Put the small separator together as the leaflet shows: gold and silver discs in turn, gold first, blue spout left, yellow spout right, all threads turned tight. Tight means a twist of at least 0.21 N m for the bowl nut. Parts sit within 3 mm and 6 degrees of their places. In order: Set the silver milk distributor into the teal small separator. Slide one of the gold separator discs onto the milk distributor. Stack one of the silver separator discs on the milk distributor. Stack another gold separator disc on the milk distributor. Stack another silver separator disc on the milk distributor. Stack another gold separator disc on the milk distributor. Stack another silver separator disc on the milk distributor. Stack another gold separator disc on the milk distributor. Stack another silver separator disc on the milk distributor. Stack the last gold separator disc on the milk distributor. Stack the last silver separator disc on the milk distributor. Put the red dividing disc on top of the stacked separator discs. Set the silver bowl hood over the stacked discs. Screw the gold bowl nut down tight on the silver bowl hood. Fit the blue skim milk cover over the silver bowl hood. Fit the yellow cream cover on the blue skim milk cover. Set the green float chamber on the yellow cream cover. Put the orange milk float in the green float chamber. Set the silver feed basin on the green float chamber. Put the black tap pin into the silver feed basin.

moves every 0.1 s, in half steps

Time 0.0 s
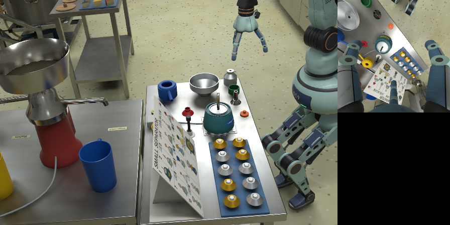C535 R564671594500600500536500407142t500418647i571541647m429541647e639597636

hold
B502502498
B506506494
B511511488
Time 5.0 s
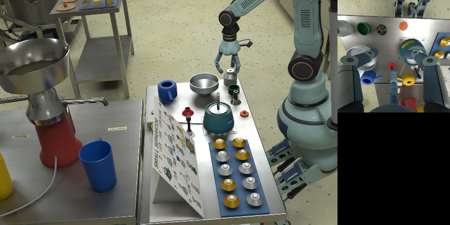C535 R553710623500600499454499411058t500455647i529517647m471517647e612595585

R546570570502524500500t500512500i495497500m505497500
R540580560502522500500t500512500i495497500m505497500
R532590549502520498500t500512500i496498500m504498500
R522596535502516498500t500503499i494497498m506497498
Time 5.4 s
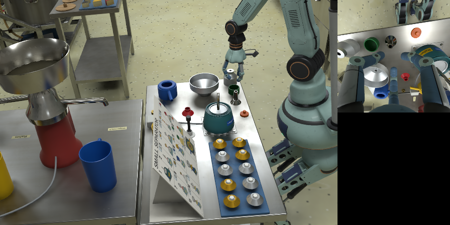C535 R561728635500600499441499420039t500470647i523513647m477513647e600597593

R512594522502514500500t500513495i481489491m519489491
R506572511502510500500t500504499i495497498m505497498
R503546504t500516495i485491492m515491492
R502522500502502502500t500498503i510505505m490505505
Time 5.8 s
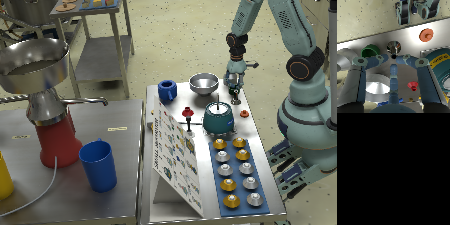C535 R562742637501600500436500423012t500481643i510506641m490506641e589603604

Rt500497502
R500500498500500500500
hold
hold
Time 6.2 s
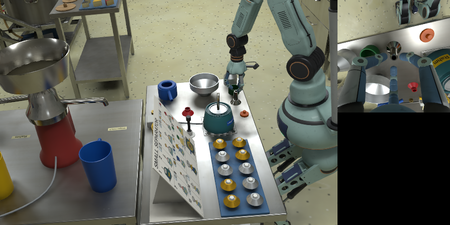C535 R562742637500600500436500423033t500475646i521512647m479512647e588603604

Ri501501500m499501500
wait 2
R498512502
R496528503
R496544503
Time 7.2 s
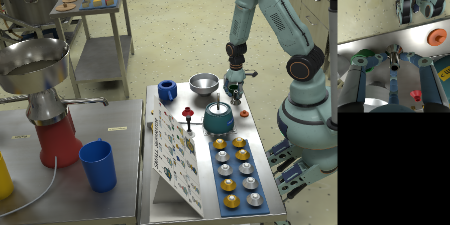C535 R562753637500600500436500423034t500475646i522512647m478512647e579610612

R500504500
hold
hold
Rt500505501i494497500m506497500
Rt500511501i489494500m511494500
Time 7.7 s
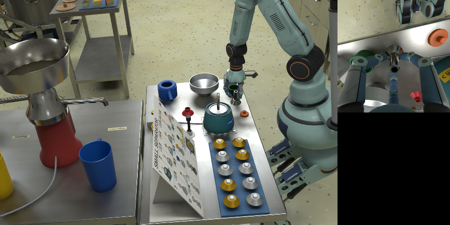C535 R562754637500600500436500423033t500476646i521512647m479512647e579610612

Rt500512500i489494500m511494500
Rt500504499i495497498m505497498
Rt500507496i490494494m510494494
Rt500512493i484490489m516491489
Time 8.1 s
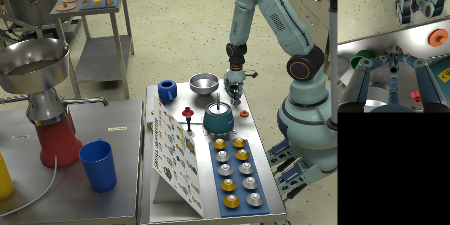C535 R562754637500600500436500423017t500483647i514508647m486508647e579610612

R500496500t500515493i481490489m518490489
R498478498t500514493m518490489
R497456496500498500500i481490489
R494428487500496500500m519490489
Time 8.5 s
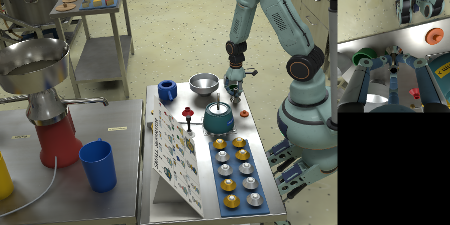C535 R561749637500600500436500423015t500485646i514507646m486507646e582607609

R488406478500494500500t500514493i480489488
R480402465500492500500m520490488
R472410454500492500500
R464420443500492500500i480490488
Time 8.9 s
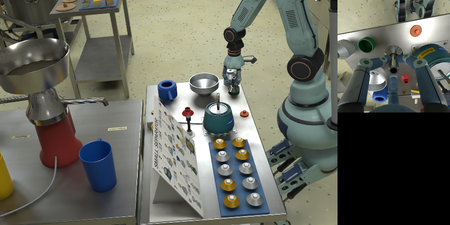C535 R557729630500600501440500420015t500485646i514507646m487507646e598598594

R461428435498490500500
R458432428498490498500
R456436426498490498500
R453438425498490500500
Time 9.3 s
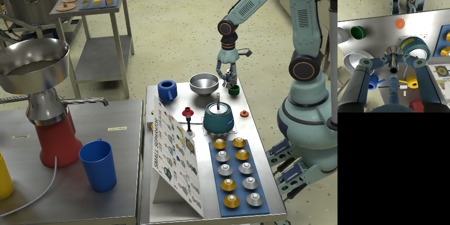C535 R549714615500600501446501416015t500485646i513507646m487507646e609595586

R453440425498490500500
R456442426498492500500
R459450432498494500500
R467476445498496500500
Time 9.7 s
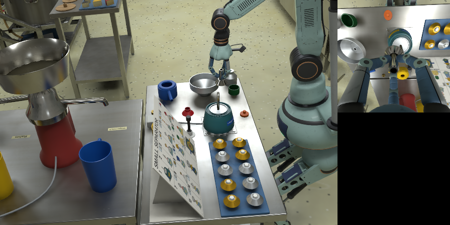C535 R539701599500600501451501413015t500485646i513507646m487507646e613595586

R475504459498496500500
R486524478
R495530493498498500500
R500520500
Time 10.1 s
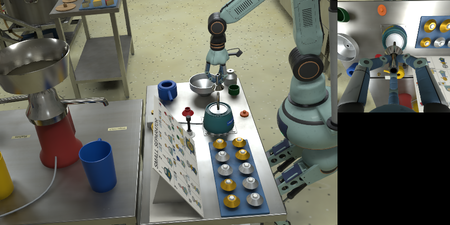C535 R536704593500600501453501412015t500485646i513507646m487507646e609595587

hold
hold
R500500500
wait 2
R498502498
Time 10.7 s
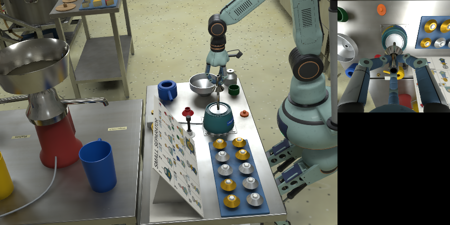C535 R536705593500600500453500412015t500485646i513507646m487507646e609595587

R497506494
R497518494
R500532498
R500546500
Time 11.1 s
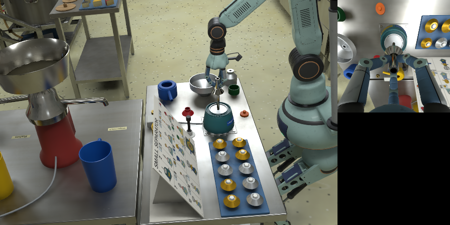C535 R536709593500600500453500412015t500485646i513507646m486507646e606596587

R500554500
R500558500
R500560500
R500560500
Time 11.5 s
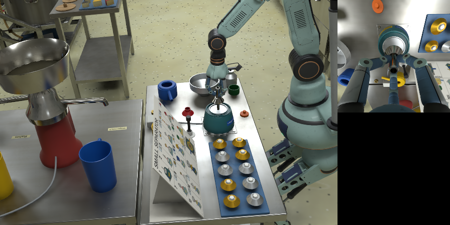C535 R536722593500600500453500412015t500485646i514507646m487507646e597598588

R500556500i479491488m520491488
R500544500
R500530500
R500516500
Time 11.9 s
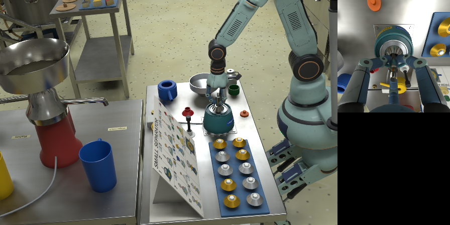C535 R536732593500600500453500412015t500485646i513508646m487507646e590601588

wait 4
Rt500507497i489495495m511495495
Rt500500499i499500500m501500500
Rt500498500i502501500m498501500
Rt500496500i503502500m497502500
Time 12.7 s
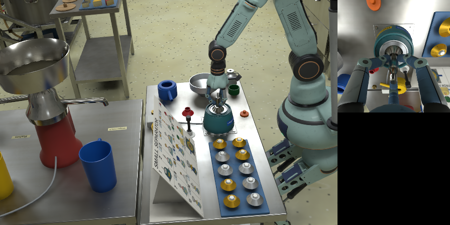C535 R536732593500600500453500412019t500483646i515509647m485508646e589601588

Rt500490500i509505499m491505499
Rt500476500i522513499m479512500
Ri519511500
Rt500486500m487508500
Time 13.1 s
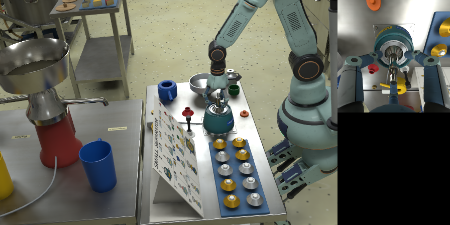C535 R536732593500600500453500412060t500461646i533519646m467518646e589601588

Rm495503500
Ri501501500
R500488500
R500466500
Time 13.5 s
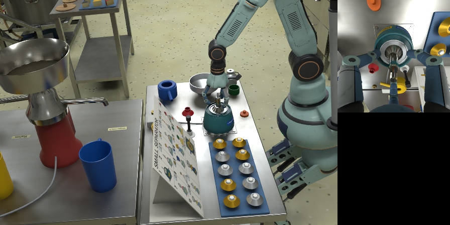C535 R536730593500600500453500412066t500459646i535521646m465520646e590601588

R499438494500498500500
R500412486500496500500
R497416468500496500500
R495444444500496500500
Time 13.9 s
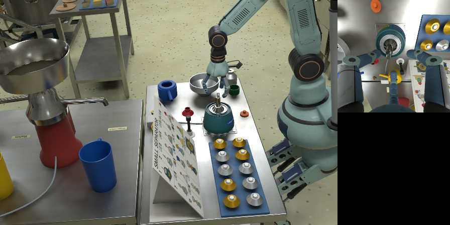C535 R535714588499600501455500411066t500459646i535521646m465520646e602597587

R493480422500496498500
R493518410500496498500
R493544406498494500500
R493558408498494500500
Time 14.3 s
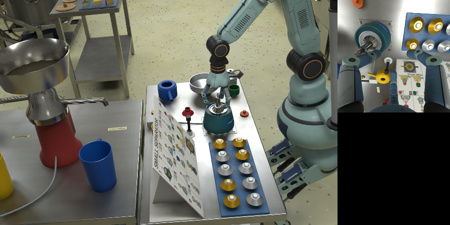C535 R534718568500600501459501409066t500459646i535521646m465520646e599598585

R493566410498496500500
R494570414498496500500
R494578428498496500500
R496588450498496500500
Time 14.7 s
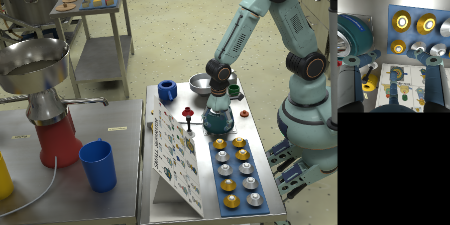C535 R533734551500600501462501408066t500459646i535521646m465520646e584604578

R499580472
R500558488498498500500
R502534498
R500514502
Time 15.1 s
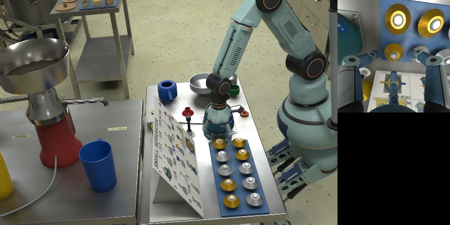C535 R533745549501600500463500407066t500459646i535521646m465520646e575610572

hold
hold
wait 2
R500514500
R500530500
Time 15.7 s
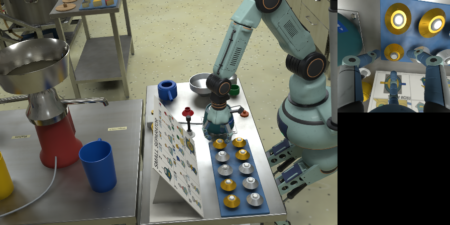C535 R533746549500600500463500407066t500459646i535521646m465520646e574611572

R500544500
R502550500
R502544500
R500528500
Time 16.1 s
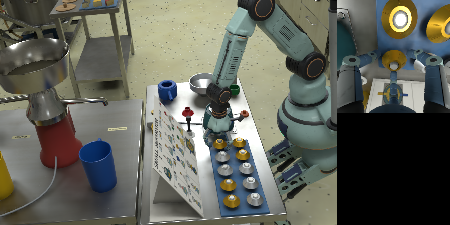C535 R533756549500600500463500407066t500459646i535521646m465520646e567616569

R500512500
hold
hold
R500500500
Rt500504500i496498500m504498500
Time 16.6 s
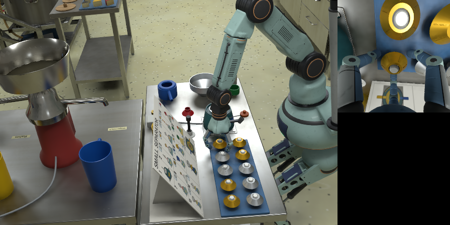C535 R533758549500600500463500407065t500459646i535521646m465520646e566617569

hold
Rt500504500i496497500m504498500
Rt500504500i496497500m504498500
Rt500504500m504498500
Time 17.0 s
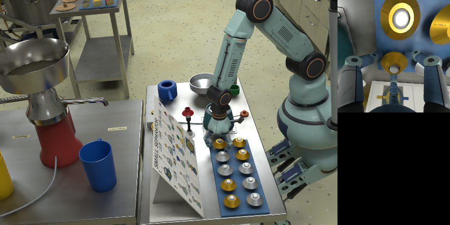C535 R533758549500600500463500407055t500464646i531518646m470517646e566617569

Rt500501500i499499500m501499500
Rt500501500i499500500m501499500
Ri499500500m501499500
hold
Rm501500500
R500496500i499499500m501500500
R500476500
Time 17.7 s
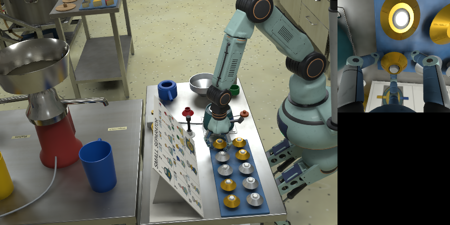C535 R533757549500600500463500407051t500466646i529517646m472516646e566617569

R500452500
R501422504500502500500t500501500
R501402508500504500500
R502394522500504500500m501499500
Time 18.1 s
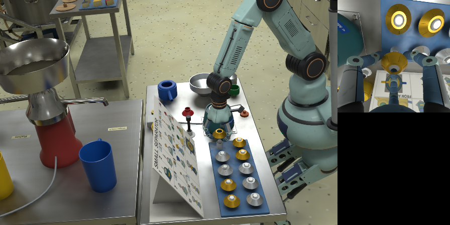C535 R533741550500600500461500408049t500467646i528516646m472516646e578608574

R502400538500504500500
R503408558500504498500i499499500
R506422574502504498500
R506438588502506500500
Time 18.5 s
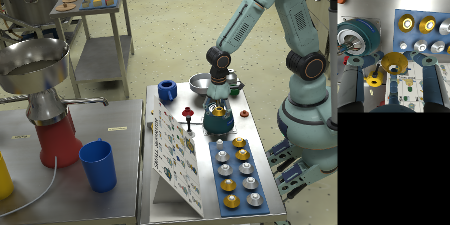C535 R534721562500600499459500409048t500467646i528516646m473515646e594599583

R506454596502506500500t500501500
R507464602502504500500
R507474602502504500500
R507502590502504500500
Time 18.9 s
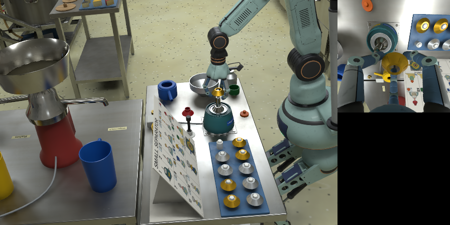C535 R535713583500600499455499411047t500468646i527516646m473515646e604596587

R505536568502504498500
R502564540
R501580516502502500500
R501578504
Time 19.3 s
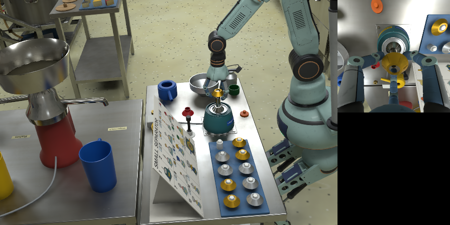C535 R536725593501600500453500412047t500468646i527516646m473515646e595599588

R500568500
R500552500
R500538500
R500522500
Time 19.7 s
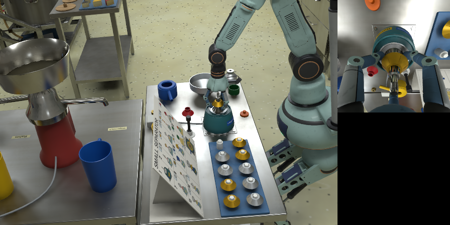C535 R536737593501600500453500412047t500468646i527516646m473515646e585603589

hold
hold
hold
Rm499501500
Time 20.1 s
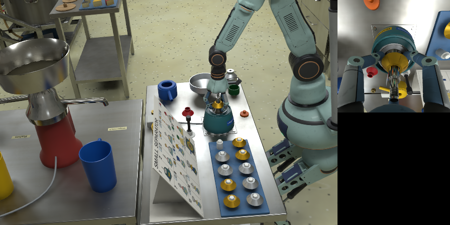C535 R536738593500600500453500412047t500468646i527516646m473515646e585603589

Rt500496500i503502500m496502500
Rt500493500i507504500m493504500
Rt500492500i508505500m492505500
hold
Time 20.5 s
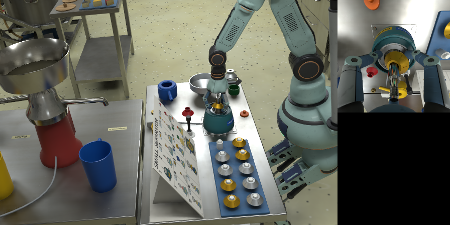C535 R536738593500600500453500412059t500462646i533519646m468519646e585603589

hold
hold
hold
R500488500
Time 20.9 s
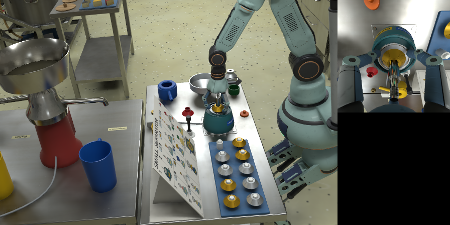C535 R536738593500600500453500412066t500459646i536520646m464521646e585603589

R500468500
R502444498500498500500
R501418494
R500408478500496500500
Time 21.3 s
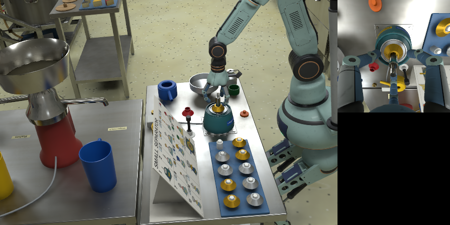C535 R536726592500600500454500411066t500459646i536521646m464521646e595599588

R497416458500496500500
R496444436500496498500
R494476414500494498500
R496506401500494500500
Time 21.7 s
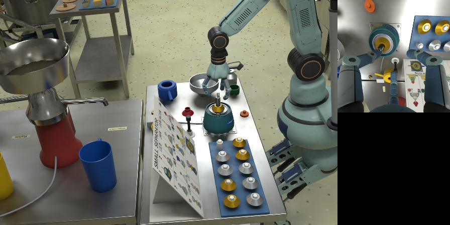C535 R536713579500600501457501410066t500459646i536521646m464521646e603597587

R496526401498494500500
R496538401498494500500
R494540404498494500500
R494540404498494500500
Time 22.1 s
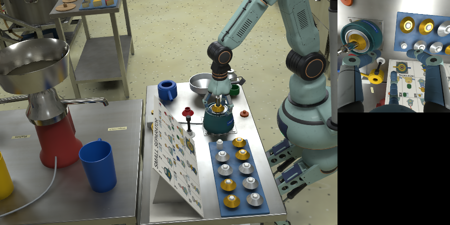C535 R535720558500600501461501408066t500459646i536521646m464521646e595599582

R496542401498494500500
R497546405498494500500
R495554410498494500500
R496564426498496500500
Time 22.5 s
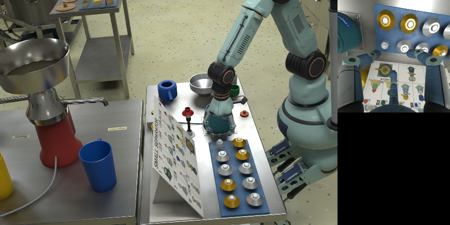C535 R534729537500600501465501406066t500459646i536521646m464521646e584605572

R498578448498496498500
R499572470
R500552488498498500500
R500530498
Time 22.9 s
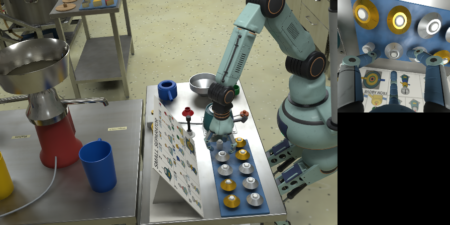C535 R534743529501600501467501405066t500459646i536521646m464521646e574612564

R500514502
hold
hold
hold
hold
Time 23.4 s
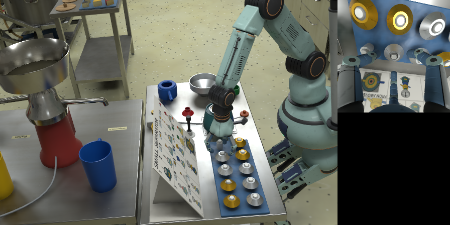C535 R534745529500600500468500405066t500459646i536521646m464521646e573613563

R500514500
R500530500
R500544500
R500550500
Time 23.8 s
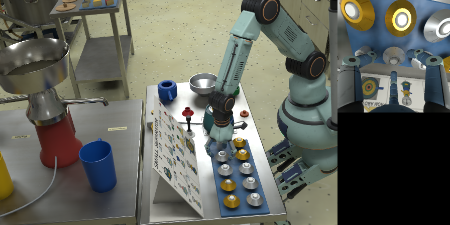C535 R534752529501600500468500405066t500459646i536521646m464521646e570616561

R502542502
R502528502
hold
R500504500
